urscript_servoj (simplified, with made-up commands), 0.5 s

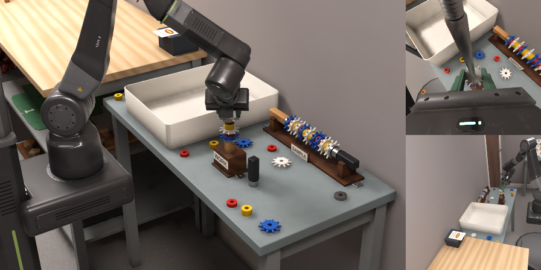R joints 36 31 96 48 63 64, 455 -157 176, 39 53 -75, 81 -59 0, 36. Torso joints 422. Base. Camera -380 -1478 979, 43 76 -49, 86 -51 -4
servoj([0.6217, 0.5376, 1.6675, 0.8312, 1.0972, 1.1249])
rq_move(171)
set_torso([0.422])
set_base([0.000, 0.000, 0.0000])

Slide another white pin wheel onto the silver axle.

servoj([0.6231, 0.5576, 1.6722, 0.8395, 1.0816, 1.1042])
rq_move(101)
set_base([0.000, 0.000, -0.0001])
